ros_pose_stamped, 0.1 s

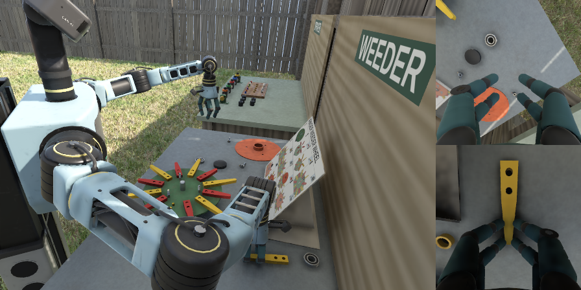R 454 -286 17, 0 0 -100, -45 -89 0, 12, tips 19 -13 131, 19 15 131, -19 12 131, -19 -11 131. L 571 340 198, 0 0 -100, -18 98 0, 31, tips 19 24 131, 19 -24 131, -19 -23 131, -19 23 131. Base. Camera 150 -698 619, 37 81 -46, 92 -40 3
right_pose: {position: {x: 0.4540, y: -0.2855, z: 0.0173}, orientation: {x: -0.973, y: 0.229, z: -0.002, w: 0.001}}
right_gripper: {position: 0.0116}
right_thumb: {thumb_x: 0.0186, thumb_y: -0.0131, thumb_z: 0.1308}
right_index: {index_x: 0.0186, index_y: 0.0147, index_z: 0.1312}
right_middle: {middle_x: -0.0186, middle_y: 0.0119, middle_z: 0.1309}
right_ring: {ring_x: -0.0186, ring_y: -0.0114, ring_z: 0.1306}
left_pose: {position: {x: 0.5711, y: 0.3401, z: 0.1978}, orientation: {x: 0.091, y: -0.996, z: 0.001, w: 0.002}}
left_gripper: {position: 0.0312}
left_thumb: {thumb_x: 0.0186, thumb_y: 0.0237, thumb_z: 0.1307}
left_index: {index_x: 0.0186, index_y: -0.0237, index_z: 0.1308}
left_middle: {middle_x: -0.0186, middle_y: -0.0232, middle_z: 0.1307}
left_ring: {ring_x: -0.0186, ring_y: 0.0233, ring_z: 0.1308}
base: {forward: 0.0000, left: 0.0000, turn_left: 0.000}

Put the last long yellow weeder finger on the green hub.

right_pose: {position: {x: 0.4501, y: -0.2906, z: 0.0167}, orientation: {x: -0.973, y: 0.230, z: -0.001, w: 0.000}}
right_gripper: {position: 0.0000}
right_thumb: {thumb_x: 0.0186, thumb_y: -0.0035, thumb_z: 0.1273}
right_index: {index_x: 0.0186, index_y: -0.0006, index_z: 0.1252}
right_middle: {middle_x: -0.0186, middle_y: -0.0022, middle_z: 0.1246}
right_ring: {ring_x: -0.0186, ring_y: 0.0021, ring_z: 0.1246}
left_pose: {position: {x: 0.5713, y: 0.3402, z: 0.1977}, orientation: {x: 0.091, y: -0.996, z: 0.001, w: 0.002}}
left_gripper: {position: 0.0317}
left_index: {index_x: 0.0186, index_y: -0.0238, index_z: 0.1308}
left_middle: {middle_x: -0.0186, middle_y: -0.0233, middle_z: 0.1306}
left_ring: {ring_x: -0.0186, ring_y: 0.0234, ring_z: 0.1307}
base: {forward: 0.0001, left: 0.0002, turn_left: 0.000}
